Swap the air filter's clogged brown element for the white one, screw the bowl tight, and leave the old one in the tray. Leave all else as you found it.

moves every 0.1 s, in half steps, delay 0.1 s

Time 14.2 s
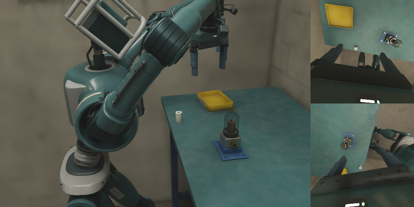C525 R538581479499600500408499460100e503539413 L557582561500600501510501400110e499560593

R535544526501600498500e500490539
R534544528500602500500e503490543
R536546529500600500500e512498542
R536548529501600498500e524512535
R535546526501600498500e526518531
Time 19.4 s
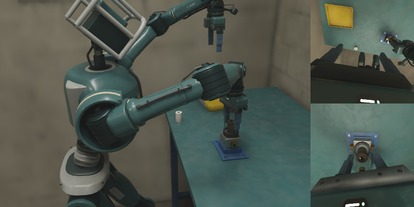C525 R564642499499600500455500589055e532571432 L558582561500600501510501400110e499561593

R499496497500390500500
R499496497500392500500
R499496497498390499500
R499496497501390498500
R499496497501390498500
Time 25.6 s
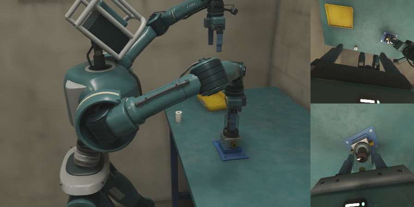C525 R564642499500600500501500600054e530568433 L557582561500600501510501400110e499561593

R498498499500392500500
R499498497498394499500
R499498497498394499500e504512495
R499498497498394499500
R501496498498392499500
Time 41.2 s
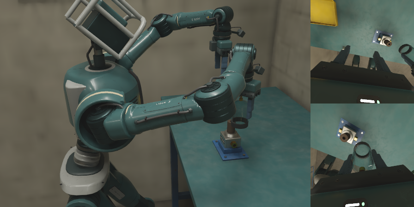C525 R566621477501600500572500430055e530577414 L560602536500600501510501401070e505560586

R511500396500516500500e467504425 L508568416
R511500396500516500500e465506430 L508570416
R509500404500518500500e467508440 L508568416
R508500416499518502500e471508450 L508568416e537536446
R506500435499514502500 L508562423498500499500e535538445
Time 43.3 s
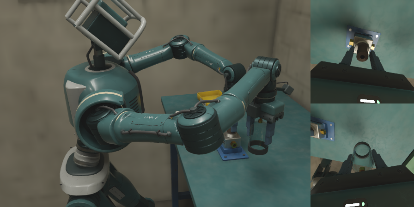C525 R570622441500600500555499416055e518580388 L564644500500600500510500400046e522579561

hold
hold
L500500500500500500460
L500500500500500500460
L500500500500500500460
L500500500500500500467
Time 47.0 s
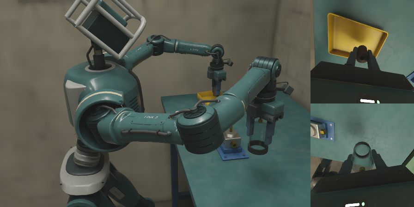C525 R570622441500600500554499416055e518580388 L570651601500600500527500404029e496588610

L500554500
L500546500
L498534499
L498524499
L500512500
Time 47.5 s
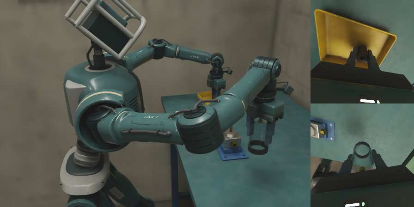C525 R570622441500600500555499416055e518580388 L569663602500600500527500404029e497593609

hold
hold
L500502500500500500533
hold
hold
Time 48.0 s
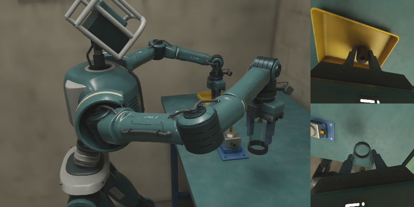C525 R570622441500600500555499416055e518580388 L569664602500600500527500404035e497593609

hold
hold
hold
L500490500
L500474500
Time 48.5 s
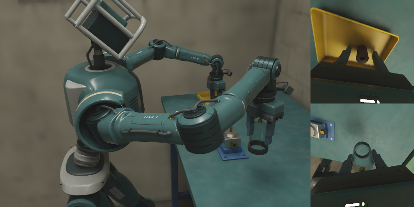C525 R570622441500600500554499416055e518580388 L569665601500600500527500404062e497593609

L500460500
L500450500
L487448490
L464456473e468474519
L442470457e456478527
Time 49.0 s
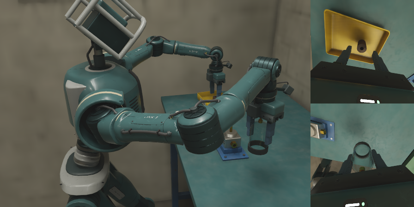C525 R570622441500600500554500416055e518580388 L567653600500600500527500404062e495589610

L427486447e450486529
L422498444
L422504444
L423506442
L421504442
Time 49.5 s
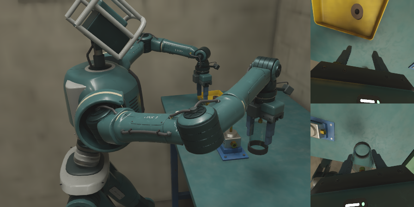C525 R570622441500600500554500416055e518580388 L548651585501600500527500404062e482586618

L421504442
L423504442
L425504446e480498506
L437504455
L447506462
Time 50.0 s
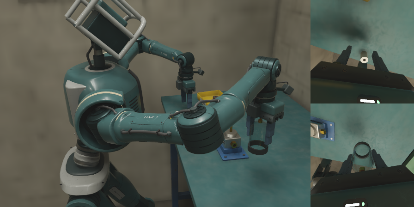C525 R570622441500600500555500416055e518580388 L527652570501600500527500404062e474587621

L461506470
L478506481
hold
L498500499
hold
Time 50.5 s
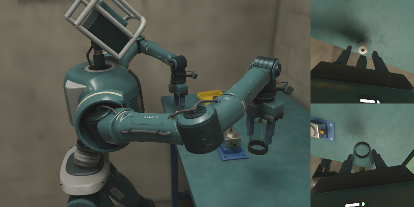C525 R570622441500600500555499416055e518580388 L520653565500600500527500404062e473588622

L500500500
L499510497500500500484
L494530493
L492542492
L495546496
L496542498
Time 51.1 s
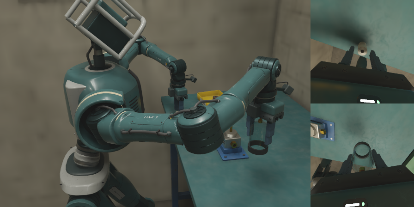C525 R570622441500600500554499416055e518580388 L519658564500600500527500404046e474589622

L498532499
L500520500
hold
L500502500
hold
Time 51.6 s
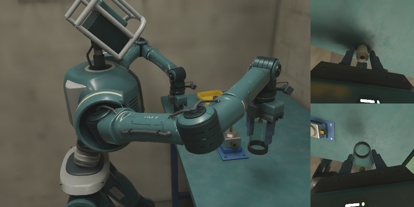C525 R570622441500600500554499416055e518580388 L518665563500600500527500404046e475592622

hold
L500500500500500500460
L500500500500500500460
L500500500500500500460
L500500500500500500467
hold
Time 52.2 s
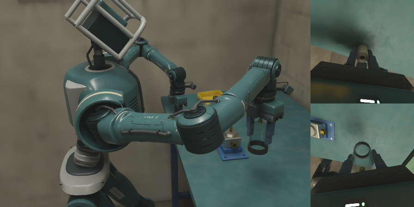C525 R570622441500600500554499416055e518580388 L518665563500600500527500404029e475592622

hold
L500492500
L500478500
L511460485e511476494
L528444460e542462479
L544444439e569458462
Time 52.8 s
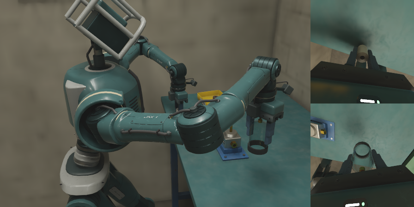C525 R569622441501600500555499416055e518580388 L520659561501600500527500404029e476589621

L553454423e585460445
L560460413e590464434
L560464413e580468432
L560464413497500501500e573474427
R500500500 L562464413e566478424
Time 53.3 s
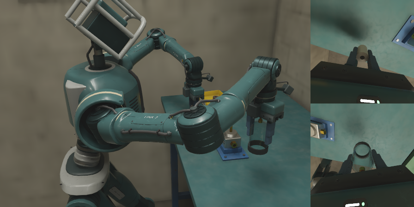C525 R570622441500600500554499416055e518580388 L535647540500600501527501404029e498579606

L560466413e558480421
L559466414
L558464416
L560466417
L557468418
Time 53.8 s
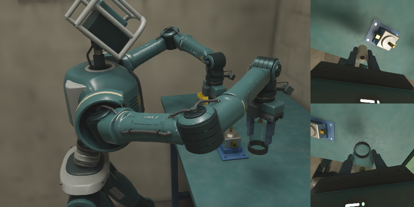C525 R570622441500600500554499416055e518580388 L552637516499600500527501404029e514574583

L552474425
L543486440
L531502459
L519510478
L508506491
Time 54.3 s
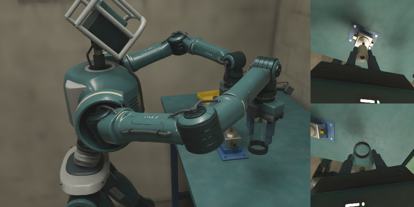C525 R570622441500600500554499416055e518580388 L564633500500600500527500404029e521575562

hold
hold
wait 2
L499508502
L497516503
L497526501
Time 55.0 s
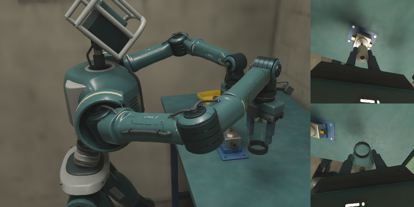C525 R570622441500600500555499416055e518580388 L564635500500600500527500404029e522576560

L498530499e502508501
L500534500e502508501
L500532500
L500528500
L500520500
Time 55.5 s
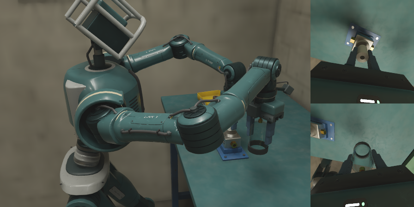C525 R570622441500600500555499416055e518580388 L564643500500600500527500404029e522579561

L500510500
hold
hold
L500504500500502500533
hold
hold
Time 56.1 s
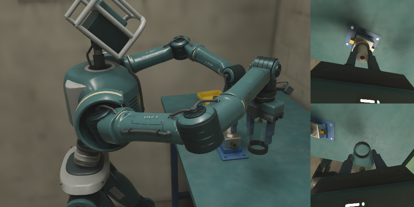C525 R570622441500600500555499416055e518580388 L564645500500600500527500404030e523580561

hold
hold
hold
L500494500
L500462500
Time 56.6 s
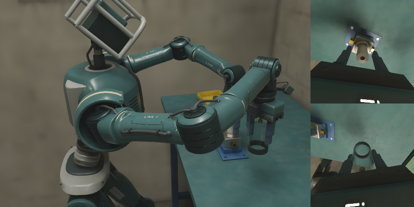C525 R570622441500600500554499416055e518580388 L564645500500600500527500404062e523580561

R500500504 L499428506
R497500527500496500500 L492426534
R495500557500492500500 L485444563
R491500586500486500500 L481464590
R490502603500482500500 L478480600e462486588
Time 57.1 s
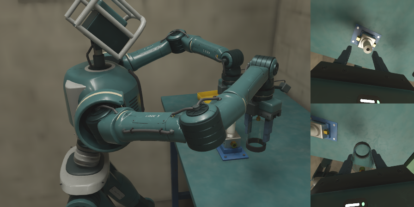C525 R569622447500600500557500418055e520579391 L562631506501600500527500404062e519573567

R490502609500480500500 L477488603e458490586
R490500609502480501500 L477488603e454496585
R489500611502480501500 L476486605e451504581
R490502609500482500500 L477488603e448506575
R491504601500482500500 L481488594e449504563
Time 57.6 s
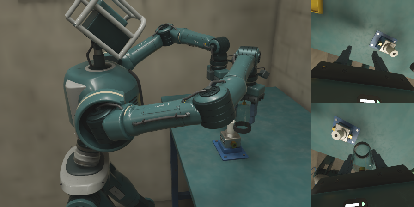C525 R566622476500600500571500430055e530577411 L556626534500600500527500404062e508572591

R492504588501482498500 L482490582
R493506567501484498500 L485494563
R495508546500488500500 L490494544
R499506523 L495496522
hold
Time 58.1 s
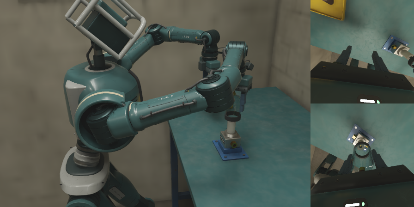C525 R564624498500600499581500441055e534578430 L551624554500600499527499404062e496574604

R501500498503500499500 L500500500
hold
R500498500500500500500
hold
R500502500
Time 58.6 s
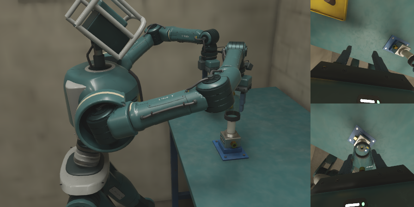C525 R564624499500600500581500442055e534578430 L551624555500600500527500404062e496574605

R500522500
R499542502e503512497
R497552501500498500500
R498548499
R501542498500498500500
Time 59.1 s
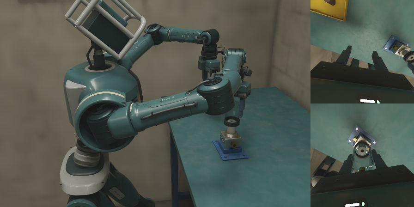C525 R564631499500600500581500442055e534580429 L551624555500600500527500404062e496574605

R500534500500496500500
R499526502
R500518500500506500500
R501510498500546500500
R500504500500588500500
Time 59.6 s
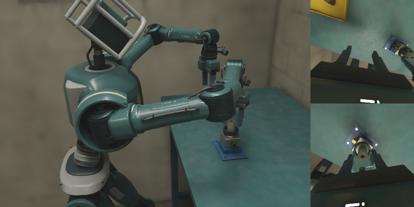C525 R564640499500600500582500442055e535585429 L551624555500600500527500404062e496574605

R500502500500608500500
R500502500500610500500e497484503
R500502500500610500500
R500502500500610500500
R500502500502612501500
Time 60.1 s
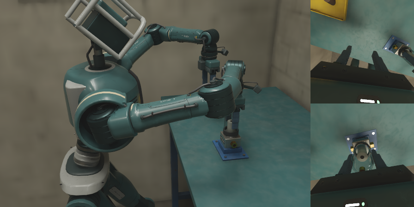C525 R564641499500600500502500400054e535582429 L551624555500600500527500404062e496574605

R500502500503610499500
R500502500501610498500
R500502500501610498500e496484500
R500502500501610498500
R500502500501608498500
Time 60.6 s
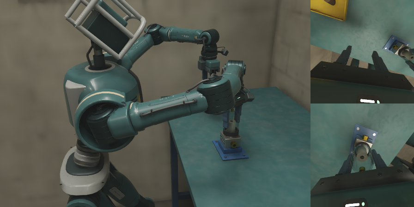C525 R564641499499600499414499449054e534579430 L551624555500600500527500404062e496574605

R500502500501610498500
R500502500501612498500e494480504
R500502500501610498500
R500502500501608498500
R500502500501608498500
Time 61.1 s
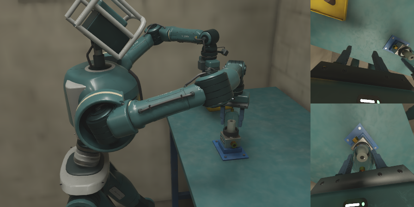C525 R564641499499600500412499548054e533575431 L551624555500600500527500404062e496574605

R500502500501610498500
R500502500501610498500e490472509
R500502500501610498500
R500502500499610497500
R500502500499612497500
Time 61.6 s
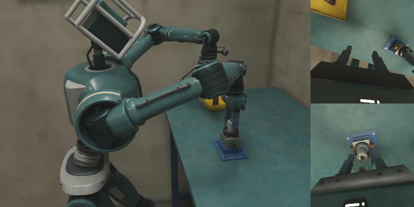C525 R564641499499600500495500600054e531569433 L551624555500600500527500404062e496574605

R500502500500610500500
R500502500500608500500
R500502500498608499500
R500502500500612500500
R498502499500612500500
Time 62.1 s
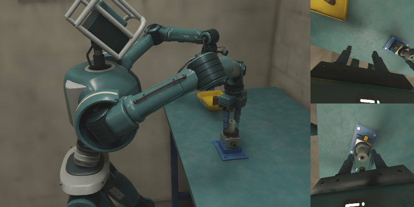C525 R564641499500600501583500555054e528564436 L551624555500600500527500404062e496574605

R498502499500602500500
R497500501500564500500
hold
hold
hold
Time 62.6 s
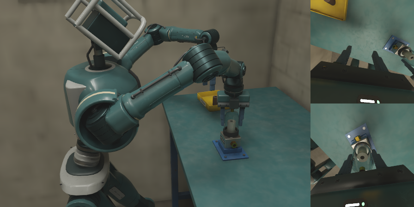C525 R564641499500600500599500487055e526560439 L551624555500600500527500404062e496574605

R498502499500500500514
R498502499500500500511
hold
R502498501
R501498503500474500500
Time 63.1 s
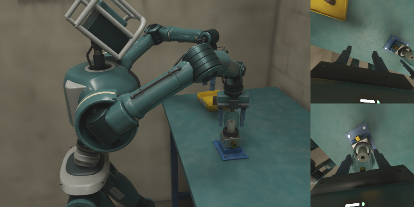C525 R564641499500600500599500487066e526560438 L551624555500600500527500404062e496574605

R499498502500432500500e507510494
R500500500500404500500
R501500498498394499500
R503500499500392500500
R500500500500392500500
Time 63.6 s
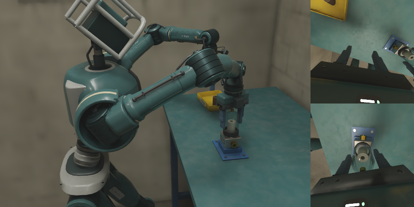C525 R564641499500600500588500548066e528563436 L551624555500600500527500404062e496574605

R500500500500394500500
R500500500500396500500
R500500500500394500500
R500500500500394500500
R500500500500392500500e504512495
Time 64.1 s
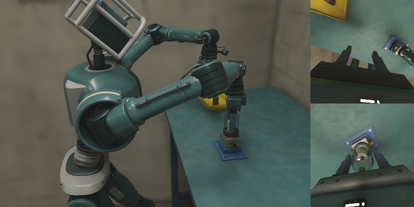C525 R564641499499600500507500600066e531570433 L551624555500600500527500404062e496574605

R500500500500394500500
R500500500501394498500
R500500500501394498500
R500500500498394499500
R502500501498392499500
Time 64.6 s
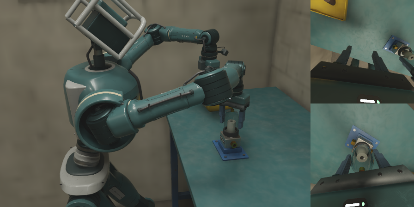C525 R564641499500600500419500559066e533574431 L551624555500600500527500404062e496574605

R500502500500394500500
R500500500500394500500
R500500500500392500500e504512500
R500500500500392500500
R500500500498394499500
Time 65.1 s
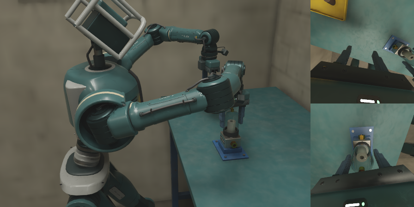C525 R564641499500600500407500463066e534579430 L551624555500600500527500404062e496574605

R500500500498396499500
R500500500499416502500
R500500500499460502500
R500500500500490500500
hold
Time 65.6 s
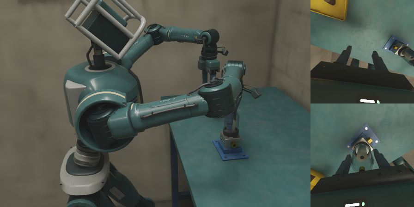C525 R564641499500600500460500408066e535582429 L551624555500600500527500404062e496574605

hold
R500500500500502500460
R500500500500500500460
R500500500500500500460
R500500500500500500460
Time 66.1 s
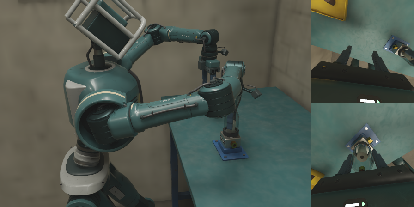C525 R564641499500600500460500408054e535582429 L551624555500600500527500404062e496574605

R500500500500500500490
R500500500500500500490
R500500500500524500490
R500500500500568500500e497486503
R500500500500596500500
R500500500500606500500
